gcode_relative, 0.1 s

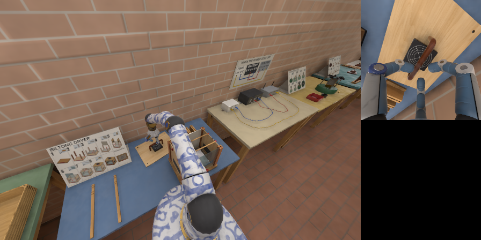R 672 3 810, 1 0 -100, 99 17 1, 32, tips 0 -24 132, 21 12 133, -21 12 132. Base. Camera 14 112 1616, 66 -35 -67, -47 -88 0

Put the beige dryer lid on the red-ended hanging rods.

G91 G1 X0.0 Y-0.1 Z-6.3 A0.0 B0.0 C0.0 S31.5
